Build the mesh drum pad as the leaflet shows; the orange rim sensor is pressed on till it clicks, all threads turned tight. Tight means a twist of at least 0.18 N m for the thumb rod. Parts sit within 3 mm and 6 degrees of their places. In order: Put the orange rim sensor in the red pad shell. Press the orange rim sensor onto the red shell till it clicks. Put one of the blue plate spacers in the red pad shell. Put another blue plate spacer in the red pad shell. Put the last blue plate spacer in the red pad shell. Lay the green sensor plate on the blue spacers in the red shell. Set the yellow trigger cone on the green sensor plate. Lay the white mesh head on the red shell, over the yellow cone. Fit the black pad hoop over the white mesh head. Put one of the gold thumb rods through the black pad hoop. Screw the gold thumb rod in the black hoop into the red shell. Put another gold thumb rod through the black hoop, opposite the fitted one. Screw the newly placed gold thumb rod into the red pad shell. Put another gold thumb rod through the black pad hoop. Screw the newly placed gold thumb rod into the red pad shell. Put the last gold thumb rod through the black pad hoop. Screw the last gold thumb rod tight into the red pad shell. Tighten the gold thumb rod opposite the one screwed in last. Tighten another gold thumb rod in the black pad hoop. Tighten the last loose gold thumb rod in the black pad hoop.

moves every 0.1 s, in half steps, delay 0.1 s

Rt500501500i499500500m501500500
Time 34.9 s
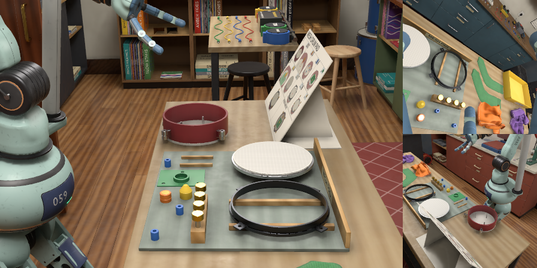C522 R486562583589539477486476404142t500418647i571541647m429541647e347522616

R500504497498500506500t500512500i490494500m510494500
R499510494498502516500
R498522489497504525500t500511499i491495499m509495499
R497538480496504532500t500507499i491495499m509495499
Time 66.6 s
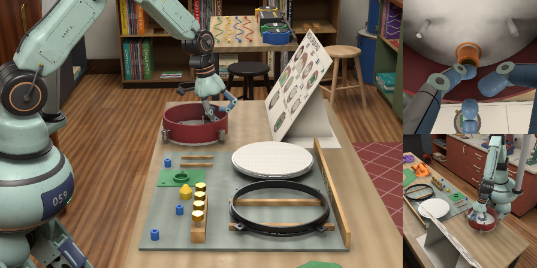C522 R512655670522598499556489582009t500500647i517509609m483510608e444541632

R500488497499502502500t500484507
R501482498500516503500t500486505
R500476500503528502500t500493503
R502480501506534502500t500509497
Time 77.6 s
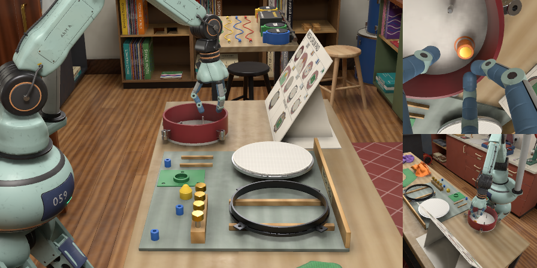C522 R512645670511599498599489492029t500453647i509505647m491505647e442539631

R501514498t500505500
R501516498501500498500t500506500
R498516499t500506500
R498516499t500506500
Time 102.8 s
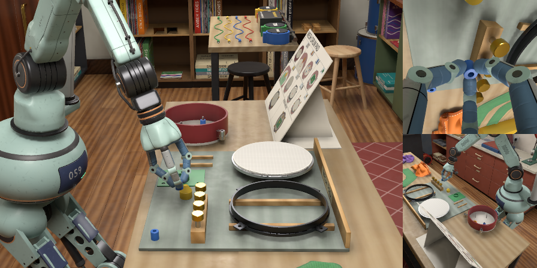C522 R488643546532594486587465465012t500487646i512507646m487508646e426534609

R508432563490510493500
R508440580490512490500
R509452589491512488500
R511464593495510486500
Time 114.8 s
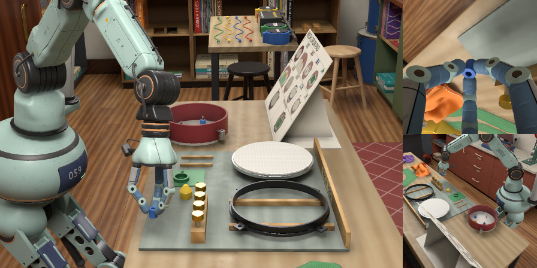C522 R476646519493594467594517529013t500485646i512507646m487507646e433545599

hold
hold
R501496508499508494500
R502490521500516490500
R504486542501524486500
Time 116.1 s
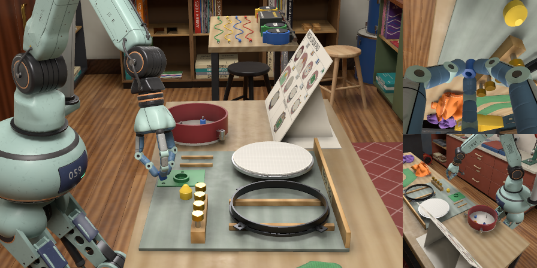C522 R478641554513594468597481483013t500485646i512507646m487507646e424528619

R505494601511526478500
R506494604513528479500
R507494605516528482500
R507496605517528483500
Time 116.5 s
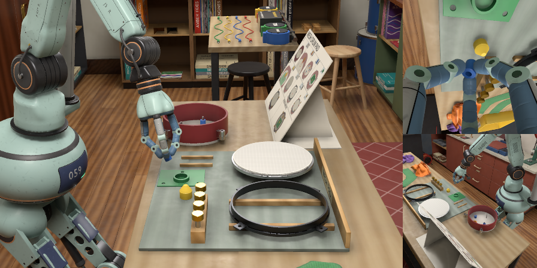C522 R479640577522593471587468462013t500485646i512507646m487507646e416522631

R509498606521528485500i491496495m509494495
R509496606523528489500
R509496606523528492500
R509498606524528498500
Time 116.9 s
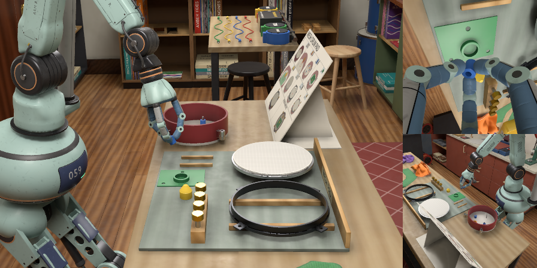C522 R480639600525594479573467440013t500485646i512507646m487507646e410519638

R510500604524528501500
R510500602524528505500
R510500602524528508500
R512502595523528512500
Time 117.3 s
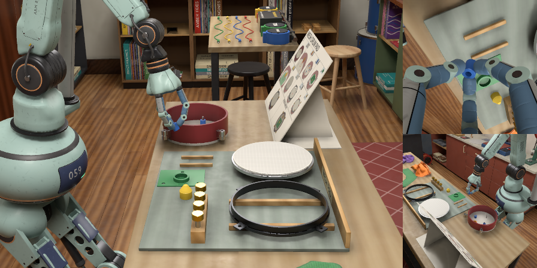C522 R482639623521597490558479421013t500485646i512507646m487507646e408518641

R511502593522528514500
R511504590520528517500
R509504589517528520500
R510506582515526521500
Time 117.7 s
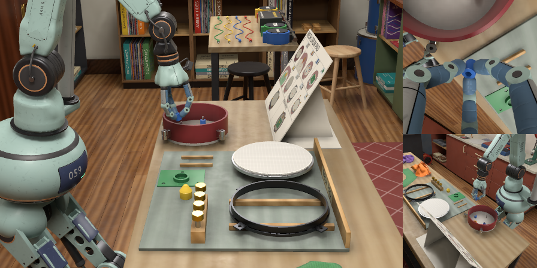C522 R483639643509600500541497409013t500485646i512507646m487507646e412519642

R511508580513526522500
R510508574512528524500
R508510570509528524500
R507514565507528525500
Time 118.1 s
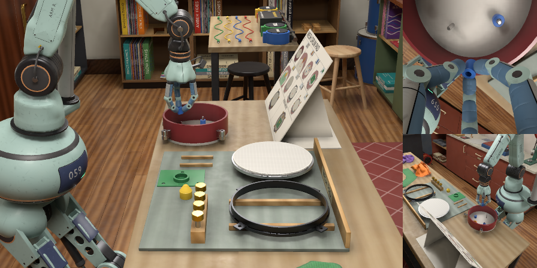C522 R484641660493599508520509403013t500485646i512507646m487507646e422522645

R507518555506528522500
R506518536504524518500
R502516521503516512500
R500508510501508506500
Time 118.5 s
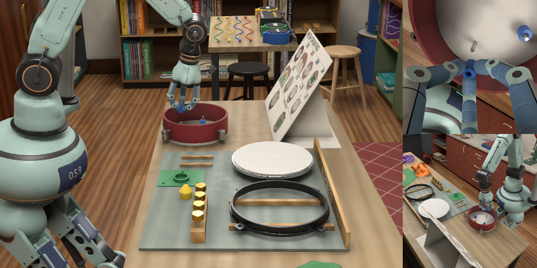C522 R485644670480597513500514401013t500485646i512507646m487507646e432527648

R500502503
hold
hold
hold
R498516499502498501500
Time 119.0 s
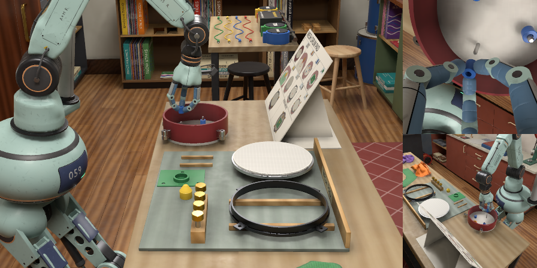C522 R485645671479597514498514401013t500485646i512507646m487507646e434528648

R497530500503496502500
R498534499
R500532500
R497528500
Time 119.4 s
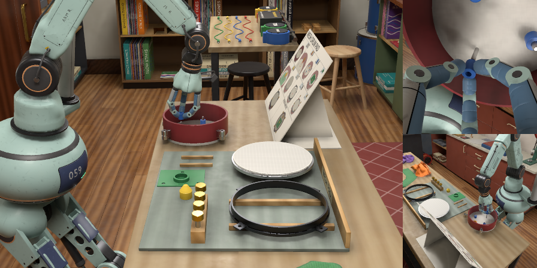C522 R484650671477596515499515401013t500485646i512507646m487507646e437530649

R498524499
R498526499
R500530500
R500526500
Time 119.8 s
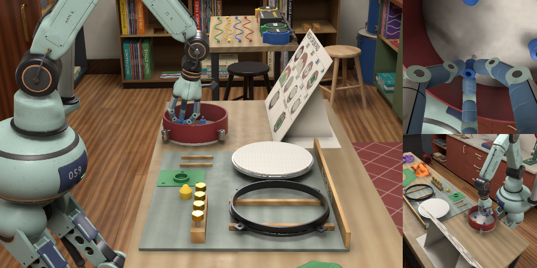C522 R484656671477596515499515401013t500485646i512507646m487507646e441533649

R498520499
hold
hold
hold
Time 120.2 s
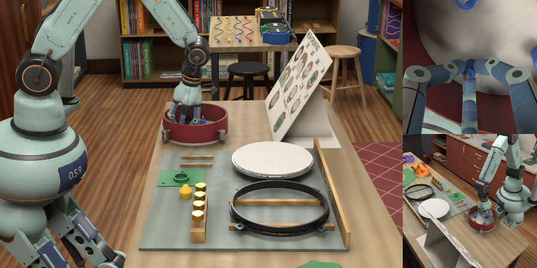C522 R484660671477596515500515401013t500485646i512507646m487507646e443534649

Rt500504498i496498498m504497498
Rt500501500i499500500m501500500
R500500500t500498500i502501500m498501500
Rt500496500i503502500m496502500
Rt500496500i503502500m496502500
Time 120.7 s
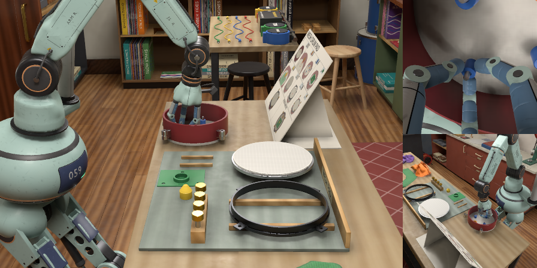C522 R484660671477596515499515401016t500483647i514507647m486508646e443534649

Rt500497500i503502500
Ri503502500
Rt500499500m499501500
Rm499501500
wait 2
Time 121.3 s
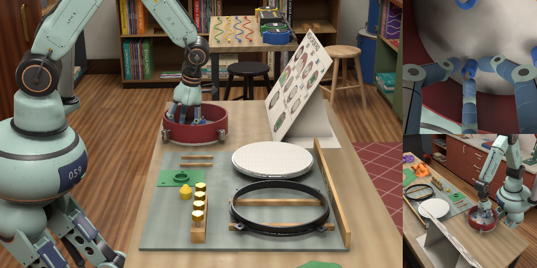C522 R484660671477596515500515401025t500479647i518510646m482510647e443534649

R500478500t500488500i510506500m490506500
R500452500m489507500
R500428500i509506500m491506500
R500420497501498498500t500496500
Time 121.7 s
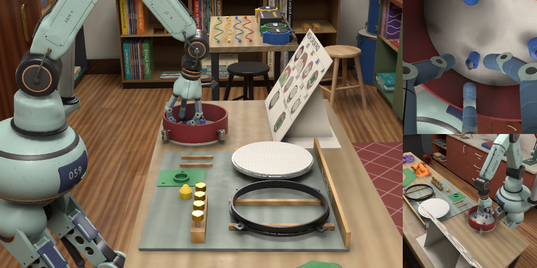C522 R484653671478596515499515401044t500469647i525514647m474515647e440532649

R499436484499492487500
R500460470498486476500
R499476454498484469500
R499486444495484466500
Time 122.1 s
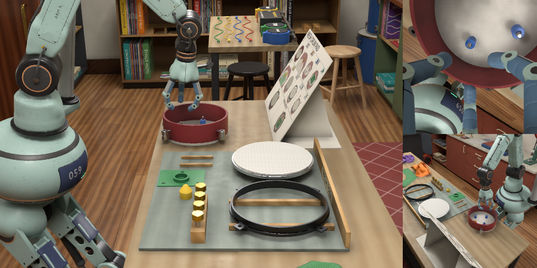C522 R484641666489598513508514401049t500467647i528517647m472517647e428525647

R499490437493484465500
R497494433490484466500
R497496426487484471500
R499498417484482471500
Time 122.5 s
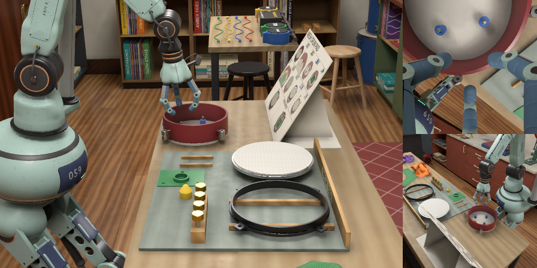C522 R485639652513599509523506403049t500467647i528517647m472517647e415520643

R500500408481480476500
R501502401477480481500
R503504395478478489500
R502508392478478499500
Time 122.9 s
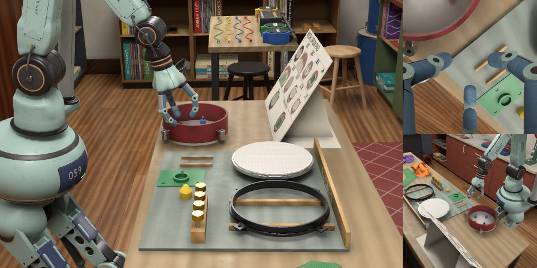C522 R486639632529596499537488408050t500467647i528517647m472517647e408518642

R503510391483478510500
R505512389487476518500
R505516392492476524500
R505520395497476528500
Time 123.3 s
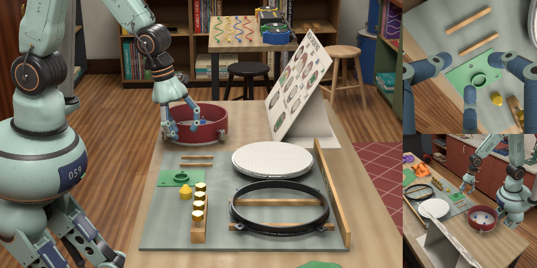C522 R487641609522597494554482418050t500467647i528517647m472517647e414520637

R505526402503476527500
R504530414505476526500
R503532438506478519500
R503530462503484512500
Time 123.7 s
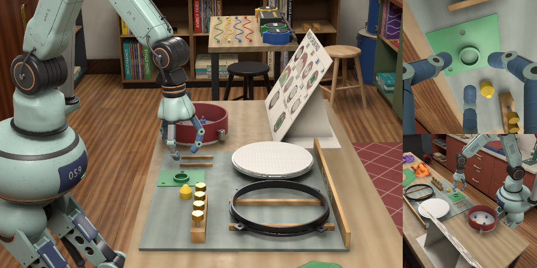C522 R487647589504600499570497429050t500467647i528517647m472517647e427528626

R500518483501492506500
hold
hold
hold
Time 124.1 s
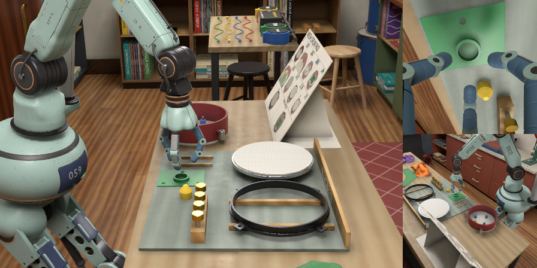C522 R487650586500600500574500433050t500467647i528517647m472517647e432532621

R498526506
R497552510
R500556507
R500542503
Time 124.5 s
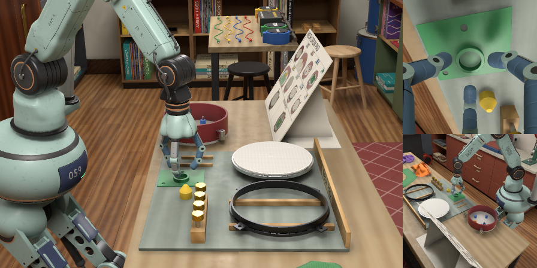C522 R487657587500600500574500433050t500467647i528517647m472517647e434534620

R499526502
hold
hold
hold
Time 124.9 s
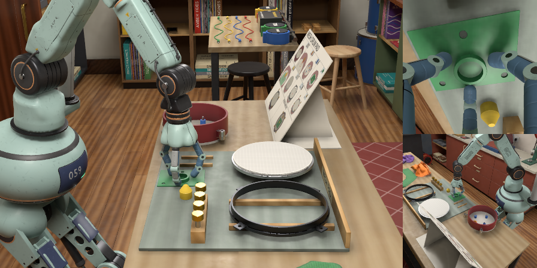C522 R487662587500600500574500433050t500467647i528517647m472517647e437536619

Rt500505500i496497500m504497500
hold
Rt500505500i496497500m504497500
Rt500505500i496498500m504498500
Rt500505500i496498500m505498500
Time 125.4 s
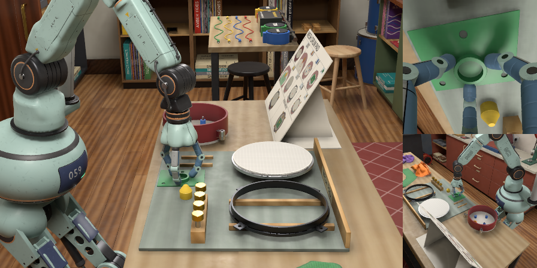C522 R487662587500600500574500433039t500473647i524514647m475514647e437536619

Rt500505500i498499500m501500500
Rt500504498i494497498m506497498
Rt500508496i488493495m511493495
Rt500511495i484490492m516490492
hold
Ri485492493
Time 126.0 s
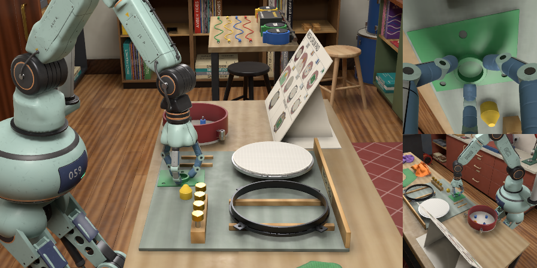C522 R487662587500600500574500433035t500475646i523513646m477513646e437536619

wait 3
R500494500
R500484500
R501472498
R501460498
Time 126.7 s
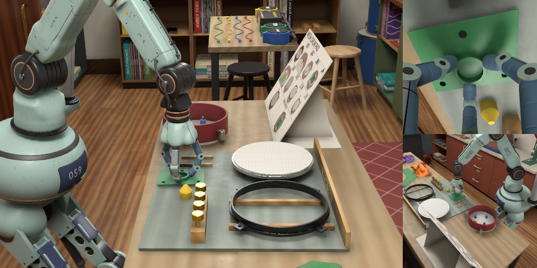C522 R487660587500600500574500433035t500475646i523513646m477513646e436535619

R500450500
R500446500
R500458500
R500480500
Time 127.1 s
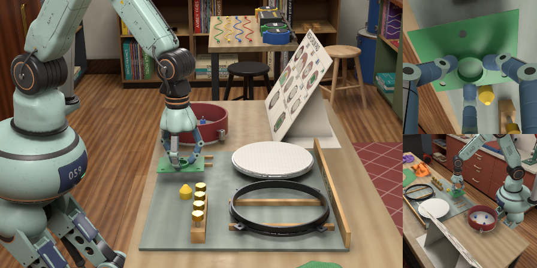C522 R487650587500600500574500433035t500475646i523513646m477513646e432531622

hold
hold
hold
R501484506497492498500
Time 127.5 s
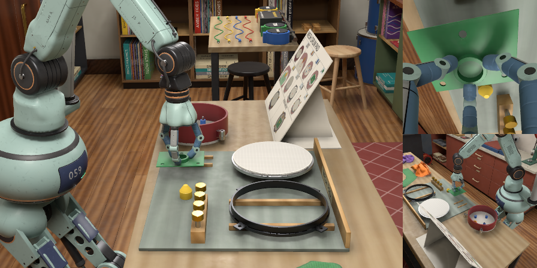C522 R487648587500600500574500433035t500475646i523513646m477513646e431530623

R501470516495482494500
R502464531493474490500
R502466544491470486500
R505472554489470482500
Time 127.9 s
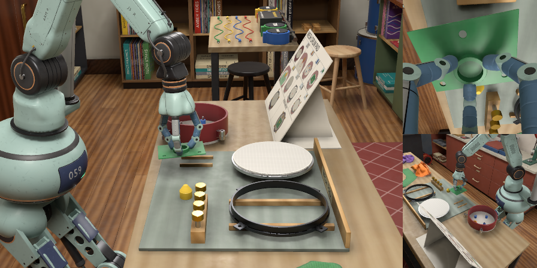C522 R487642592506600496583492445035t500475646i523513646m477513646e426527627

R505478558489470482500
R505480564487468483500
R503484567489468485500
R505488571491468486500
